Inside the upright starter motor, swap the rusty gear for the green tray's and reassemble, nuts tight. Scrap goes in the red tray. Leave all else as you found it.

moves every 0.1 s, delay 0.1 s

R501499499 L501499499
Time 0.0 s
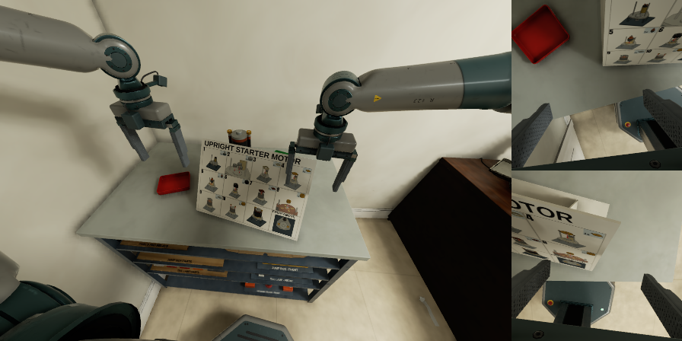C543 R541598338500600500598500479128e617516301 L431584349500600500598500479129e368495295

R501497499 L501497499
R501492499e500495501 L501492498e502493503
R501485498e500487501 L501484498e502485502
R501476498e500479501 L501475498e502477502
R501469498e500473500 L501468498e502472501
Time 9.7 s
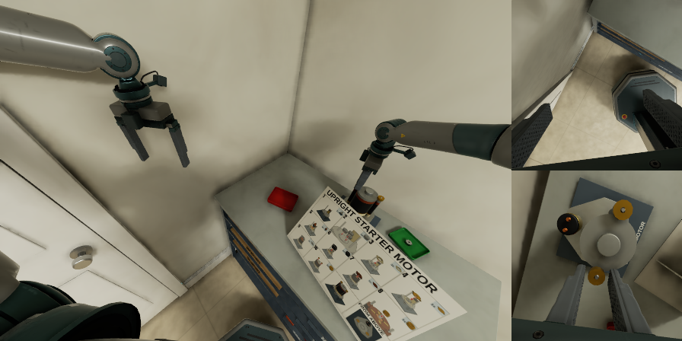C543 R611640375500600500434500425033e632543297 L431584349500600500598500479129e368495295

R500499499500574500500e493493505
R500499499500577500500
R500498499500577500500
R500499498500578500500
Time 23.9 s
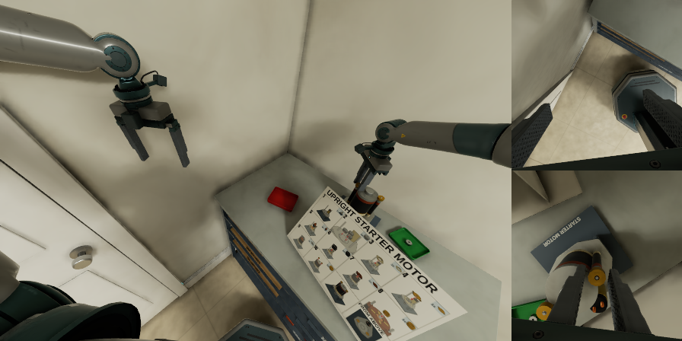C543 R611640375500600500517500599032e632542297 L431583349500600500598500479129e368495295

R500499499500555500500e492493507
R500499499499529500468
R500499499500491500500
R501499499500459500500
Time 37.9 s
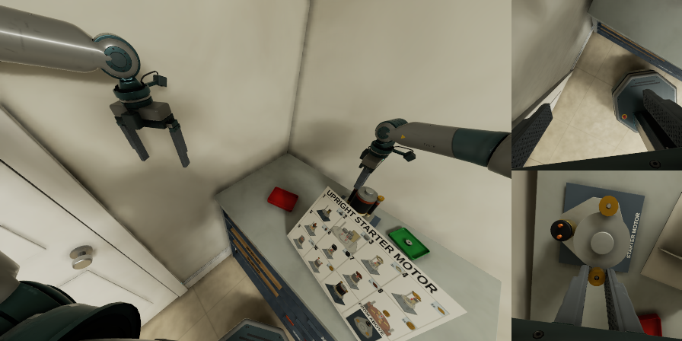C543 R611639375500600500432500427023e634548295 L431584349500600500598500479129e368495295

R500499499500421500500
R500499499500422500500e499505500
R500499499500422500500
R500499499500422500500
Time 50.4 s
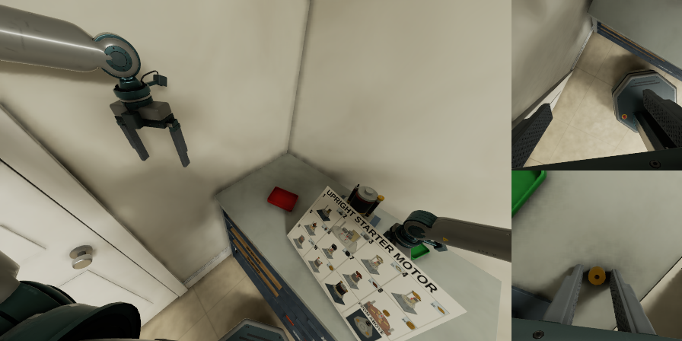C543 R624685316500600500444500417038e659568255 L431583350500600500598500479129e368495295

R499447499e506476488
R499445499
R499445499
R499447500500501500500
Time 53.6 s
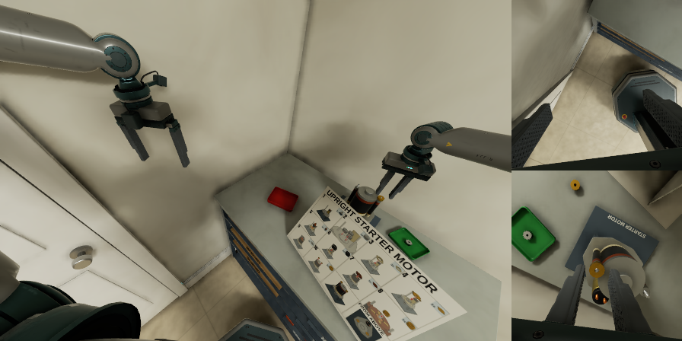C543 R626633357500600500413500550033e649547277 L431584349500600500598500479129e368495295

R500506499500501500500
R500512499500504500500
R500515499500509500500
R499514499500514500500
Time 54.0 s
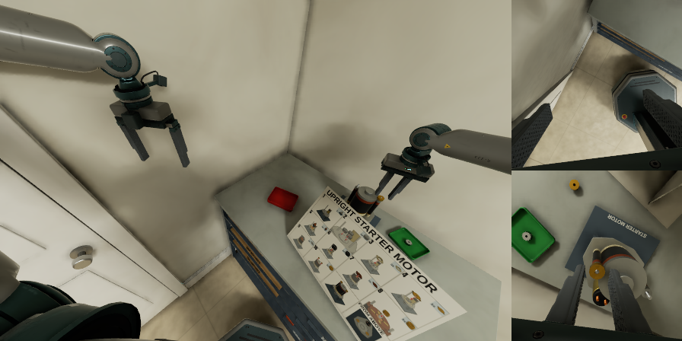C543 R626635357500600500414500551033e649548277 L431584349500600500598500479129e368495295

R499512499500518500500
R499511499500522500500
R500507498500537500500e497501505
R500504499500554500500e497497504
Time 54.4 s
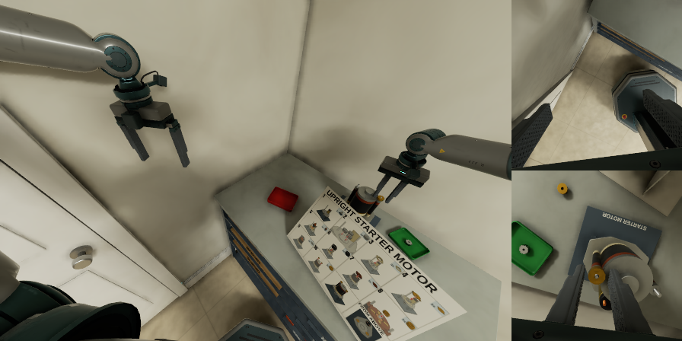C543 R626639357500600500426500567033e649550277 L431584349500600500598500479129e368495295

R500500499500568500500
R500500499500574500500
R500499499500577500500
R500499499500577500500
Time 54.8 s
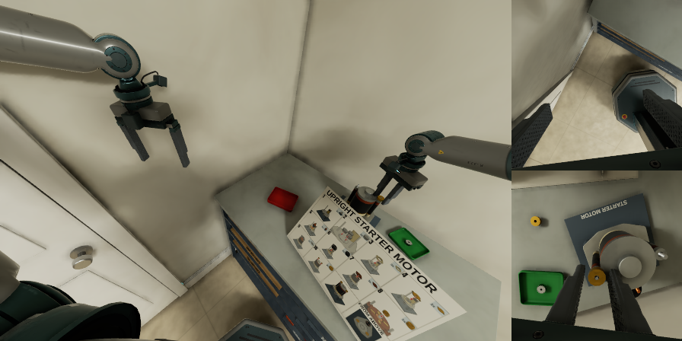C543 R626640357500600500486500599033e648549278 L431584349500600500598500479129e368495295

R500499499500572500500
R500499498500563500500e497497505
R500499498500544500500
R499499499500525500500
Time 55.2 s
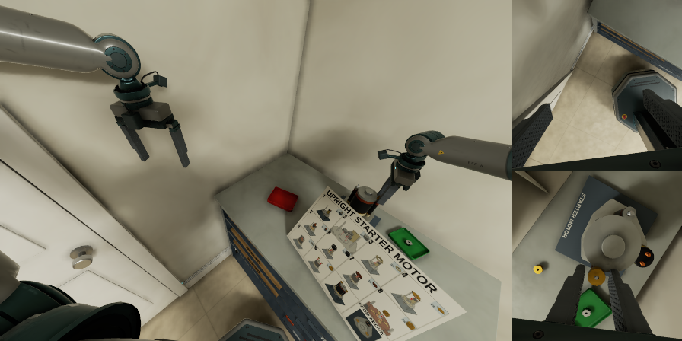C543 R626640357500600500557500582033e648549278 L431584349500600500598500479129e368495295

hold
R499499499
hold
R500499498500500500467
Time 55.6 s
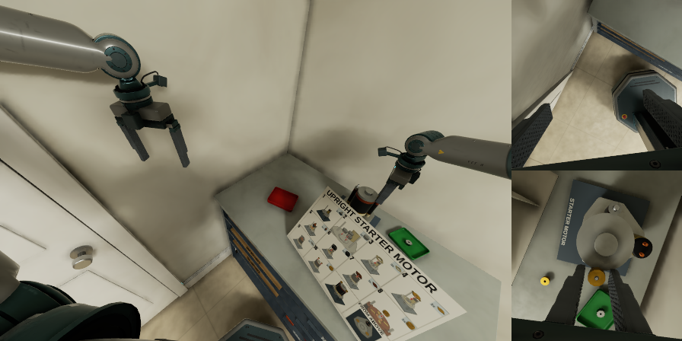C543 R626640357500600500568500573033e648548278 L431584349500600500598500479129e368495295

hold
hold
hold
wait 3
R500499499500477500500
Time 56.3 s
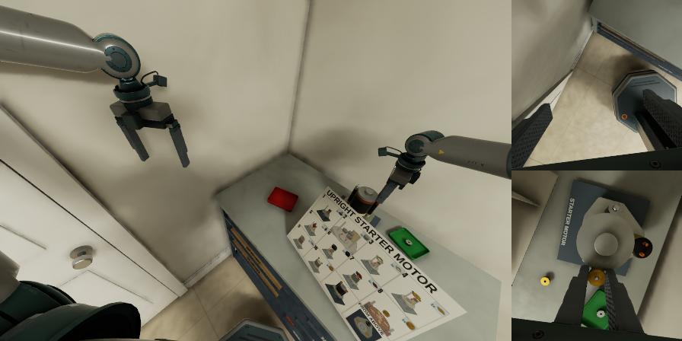C543 R626640357500600500568500573023e648548278 L431584349500600500598500479129e368495295

R500499499500454500500
R500499499500434500500
R500499499500426500500
R500499499500423500500e498502503
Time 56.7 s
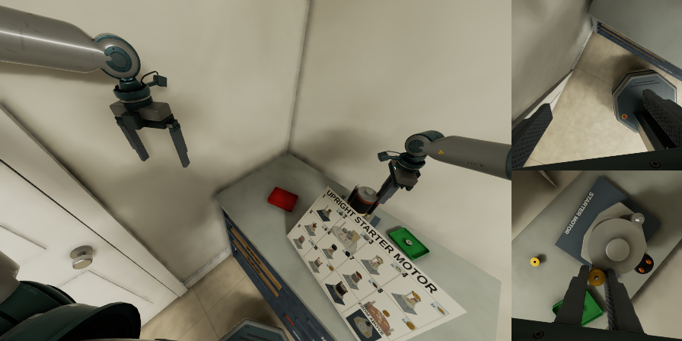C543 R626640357500600500529500596023e648549278 L431584349500600500598500479129e368495295

R500499499500422500500
R500499499500422500500
R500499499500422500500
R500499499500422500500
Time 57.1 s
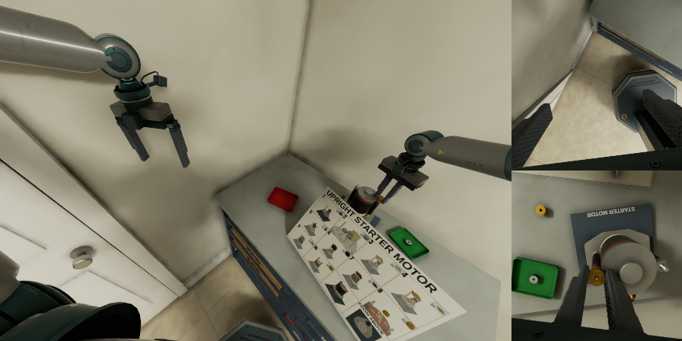C543 R626640357500600500449500586023e648550278 L431584349500600500598500479129e368495295

R500499499500422500500e499503501
R500499499500422500500
R500499499500422500500
R500499499500422500500
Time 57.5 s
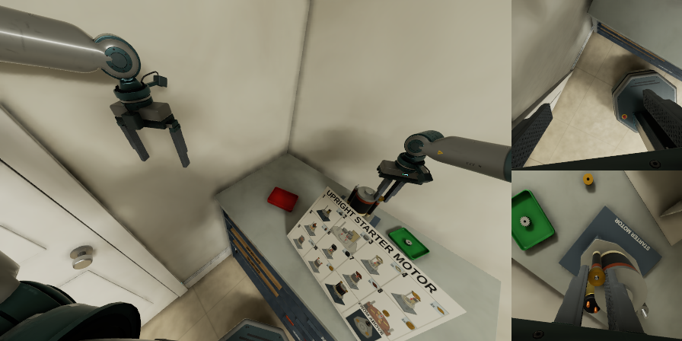C543 R626640357500600500402500521023e649551278 L431584349500600500598500479129e368495295

R500499499500422500500e499503501
R500499499500422500500
R500499499500422500500
R500499499500422500500e499502501
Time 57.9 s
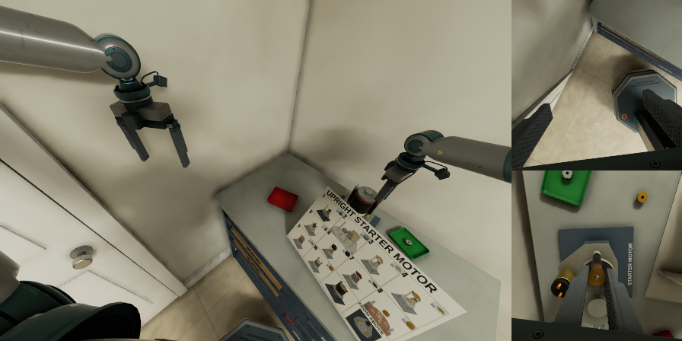C543 R626640357500600500419500442023e649551278 L431584349500600500598500479129e368495295

R500499499500422500500
R500499499500422500500
R500499499500421500500
R500499499500421500500e499502501
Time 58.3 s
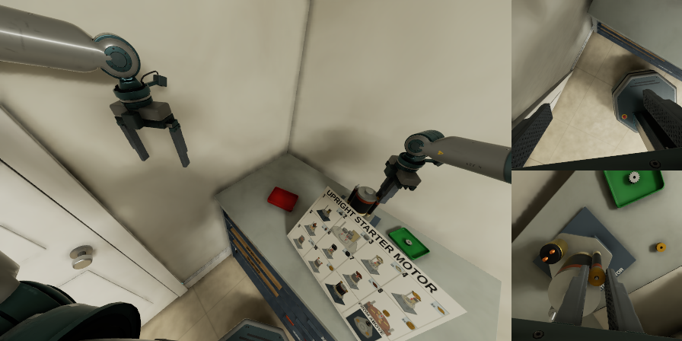C543 R626640357500600500489500401023e649552277 L431584349500600500598500479129e368495295

R500499499500422500500
R500499499500422500500
R500499499500422500500
R500499499500422500500e498502503
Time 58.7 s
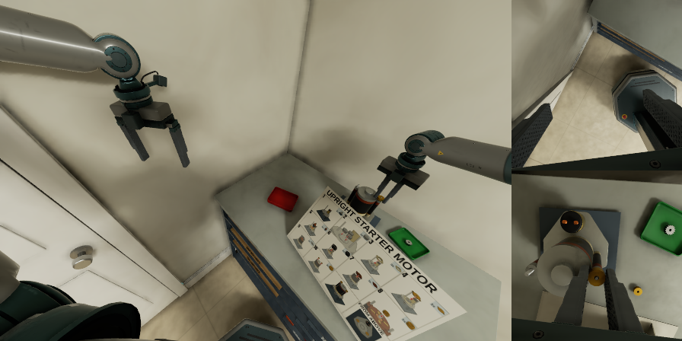C543 R626640357500600500566500425023e649553277 L431584349500600500598500479129e368495295

R500499499500426500500
R500499499500445500500
R500499498500467500500
hold
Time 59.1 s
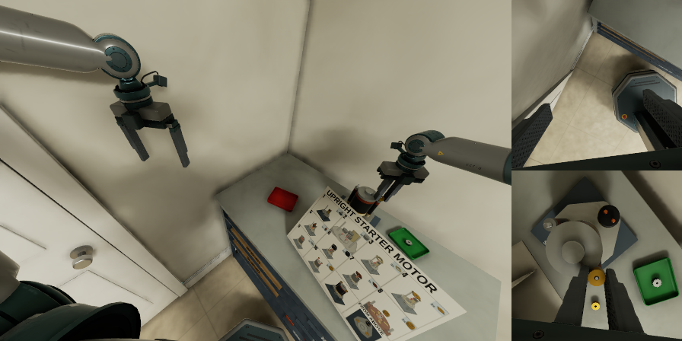C543 R626640357500600500599500488023e649553277 L431584349500600500598500479129e368495295

hold
hold
hold
R500499499500523500510
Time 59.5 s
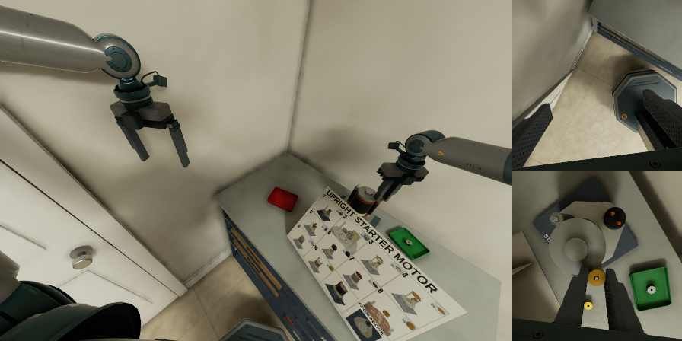C543 R626640357500600500600500496023e649553277 L431584349500600500598500479129e368495295

R500499499500547500500
R500499499500566500500e497498504
R499499499500574500500
R499499499500577500500
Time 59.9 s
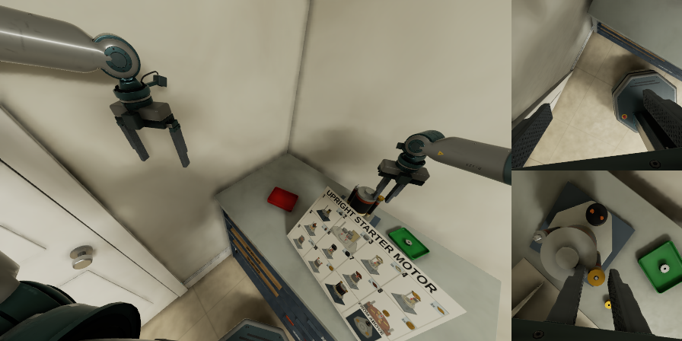C543 R626640357500600500587500452033e649553277 L431584349500600500598500479129e368495295

R499498499500578500500
R500498499500578500500e498497502
R500499499500578500500
R500499499500578500500
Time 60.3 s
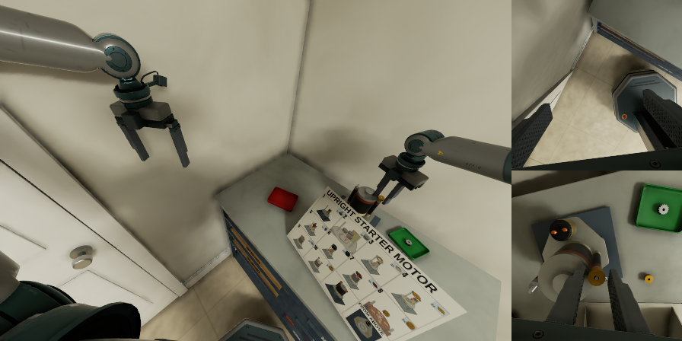C543 R626640357500600500524500403033e649553277 L431584349500600500598500479129e368495295

R499499499500578500500
R499499499501578500500e499498501
R500499499501578500500
R500499498501578500500
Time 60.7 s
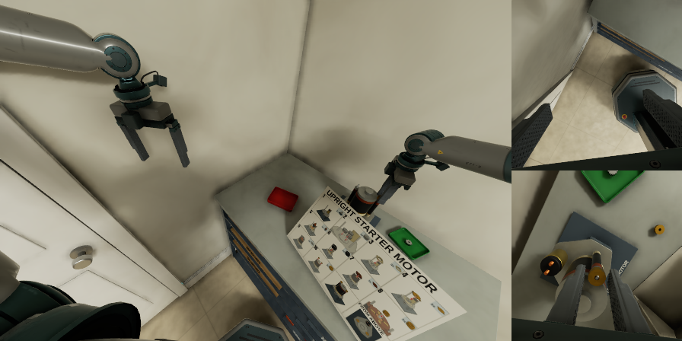C543 R626640357500600500444500417033e649552278 L431584349500600500598500479129e368495295

R500499498500578500500e498496502
R500499498500578500500
R500499499500578500500
R500499500500578500500
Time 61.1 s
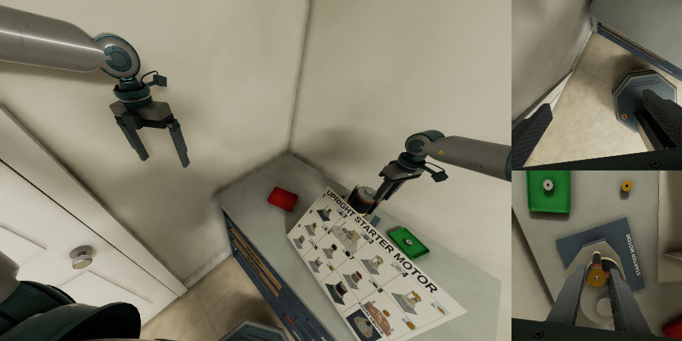C543 R626640357500600500401500486033e649550277 L431583349500600500598500479129e368495295

R499499499500578500500
R499499499500578500500e497496504
R499499499500578500500
R500499499500578500500
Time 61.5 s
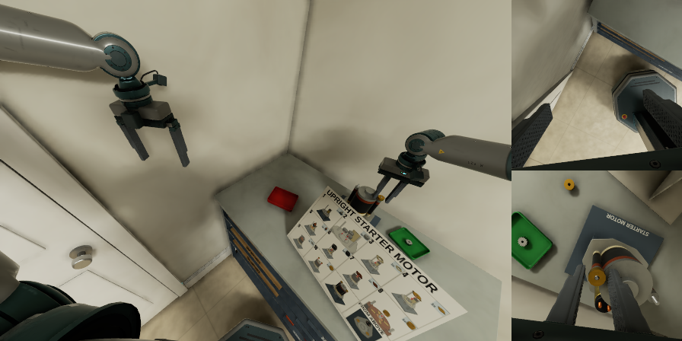C543 R626640357500600500423500564033e649550278 L431583349500600500598500479129e368494295

R500499499500578500500
R500499499500578500500
R500499499500578500500
R500499498500578500500e497496505
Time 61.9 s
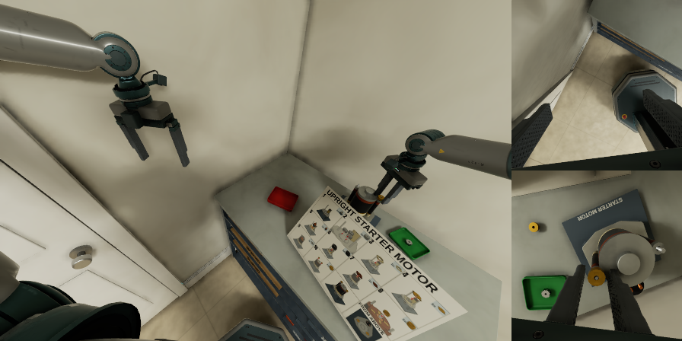C543 R626640357500600500495500600033e648549278 L431583349500600500598500479129e368494295

R500499498500575500500
R500498498500555500500
R499499499500529500467
R499499499500491500500
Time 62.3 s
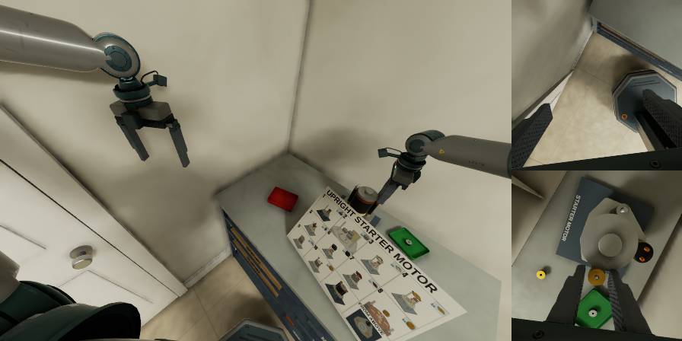C543 R626640357500600500563500578032e648548278 L431583349500600500598500479129e368495295

R500499499500459500500
R500499499500437500500
R500499499500427500500e498504504
R500499499500423500500
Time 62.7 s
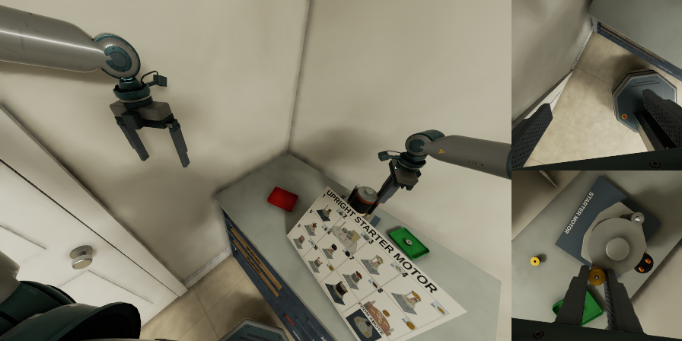C543 R626640357500600500529500596022e648548278 L431583349500600500598500479129e368495295

R500499499500422500500
R499499499500422500500
R500499499500422500500e499503501
R500499498500422500500
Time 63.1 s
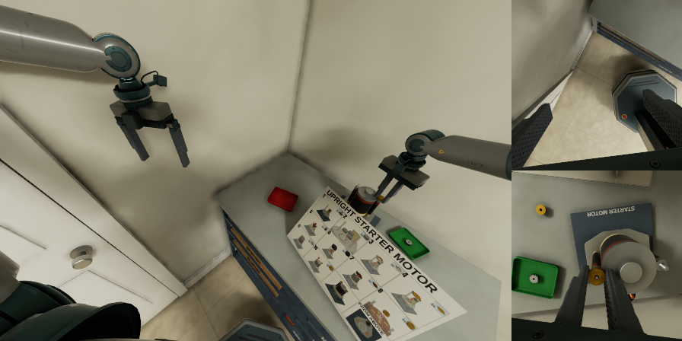C543 R626640357500600500449500586022e649549278 L431584349500600500598500479129e368495295

R500499498500422500500
R500499498500422500500
R500499498500422500500e499502501
R500499498500422500500
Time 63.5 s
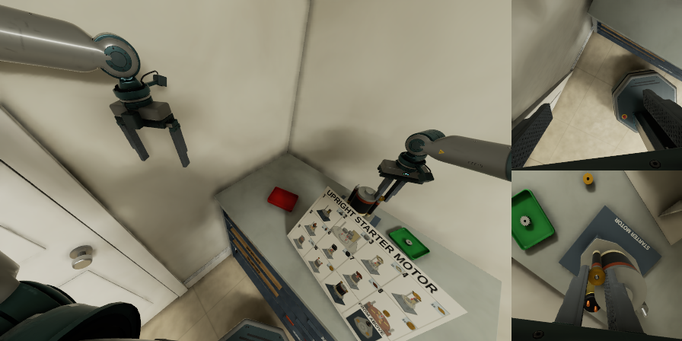C543 R626640357500600500402500521022e649550277 L431583349500600500598500479129e368495295

R500499498500422500500
R500499498500422500500
R500499498500422500500
R500499498500422500500e498501503
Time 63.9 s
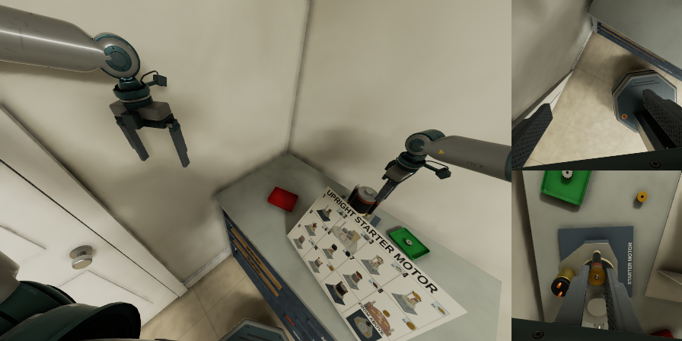C543 R626640357500600500419500441022e649551277 L431583349500600500598500479129e368495295

R500499498500422500500
R500499498500422500500
R500499499500421500500
R500499499500421500500
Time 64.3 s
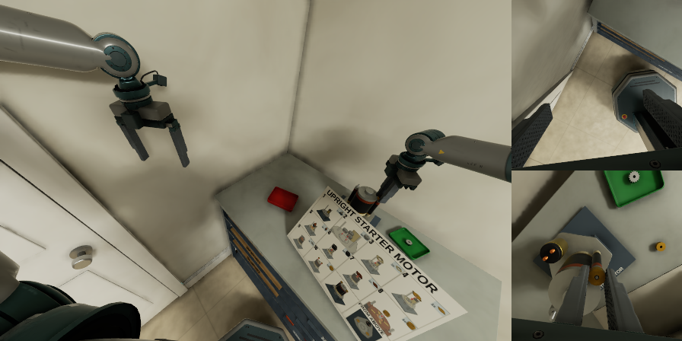C543 R626639357500600500489500401022e649551277 L431583349500600500598500479129e368495295

R501499499500422500500e498502503
R501499499500422500500
R501499499500422500500
R500499499500422500500
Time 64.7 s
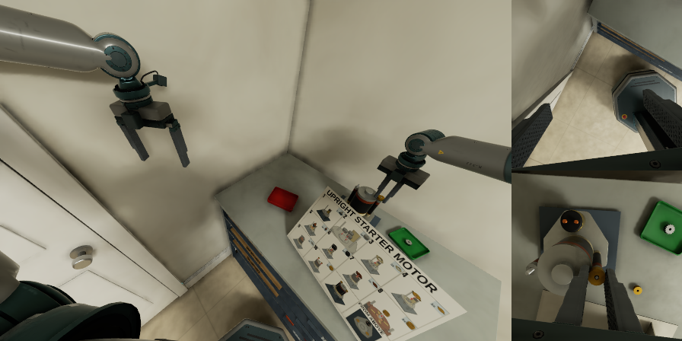C543 R626640357500600500566500425022e649552277 L431584349500600500598500479129e368495295

R500499499500426500500
R500499499501445500500e499500501
R500499499501467500500
hold
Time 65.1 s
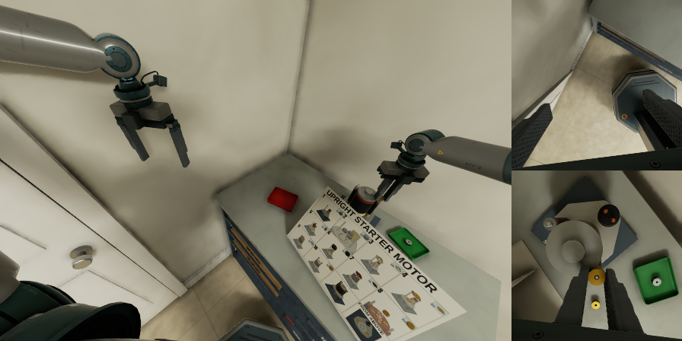C543 R626640357500600500599500488022e649553277 L431584349500600500598500479129e368495295

hold
hold
hold
R500499499500523500510
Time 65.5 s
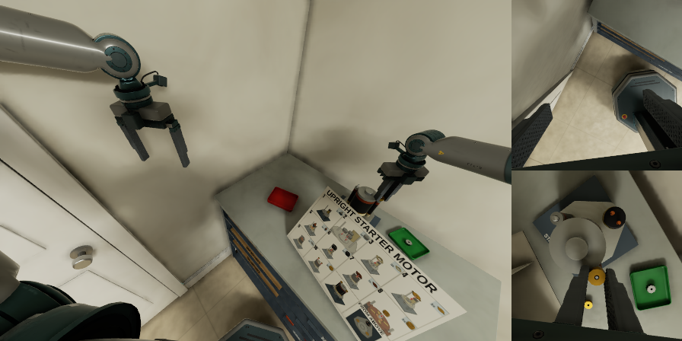C543 R626640357500600500600500496022e649553277 L431584349500600500598500479129e368495295

R500499499500547500500
R500499499500566500500
R500499499500574500500e498498502
R500499499500577500500
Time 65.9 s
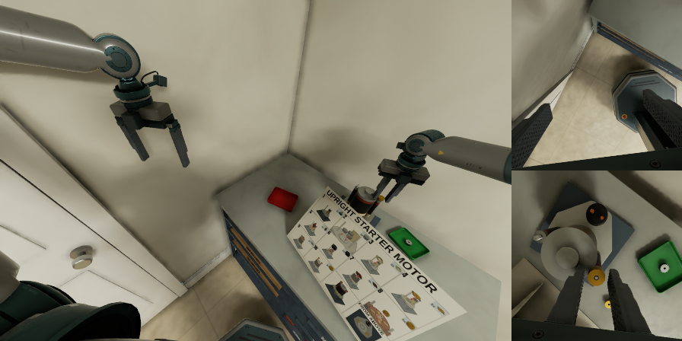C543 R626640357500600500588500452032e649553277 L431584349500600500598500479129e368495295

R500499499500578500500
R499499499500578500500
R499500498500578500500
R499500498500578500500e498499503
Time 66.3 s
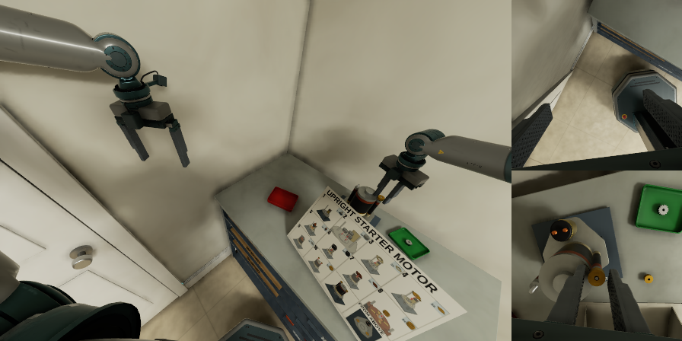C543 R626639357500600500524500403032e649552277 L431583349500600500598500479129e368495295

R500499499500578500500
R500499499501578500500
R500499499501578500500e498496503
R500499499501578500500
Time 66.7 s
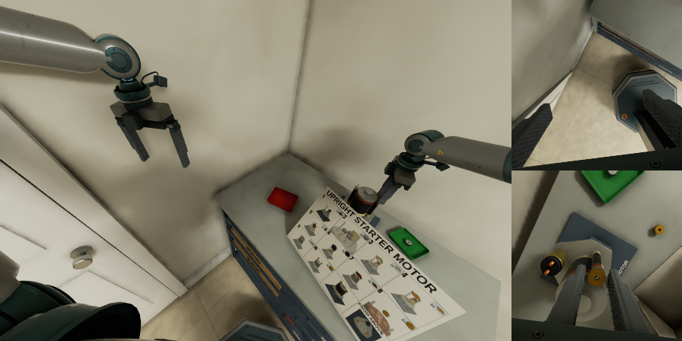C543 R626640357500600500444500417032e649552278 L431584349500600500598500479129e368495295

R500498499500578500500
R500499499500578500500
R500499499500578500500
R500499499500578500500e498499503
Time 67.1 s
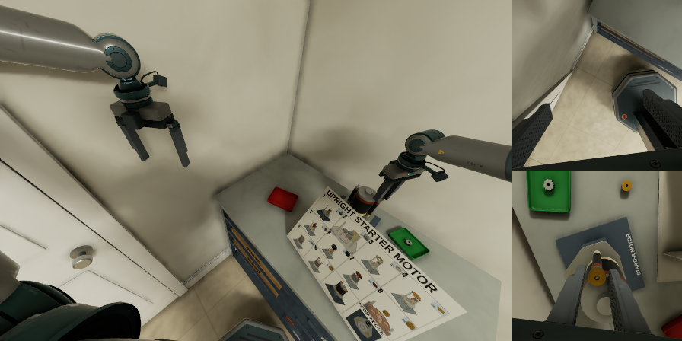C543 R626640357500600500401500486032e649551278 L431584349500600500598500479129e368495295

R499499499500578500500
R500499498500578500500
R499499499500578500500e497496504
R500499499500578500500
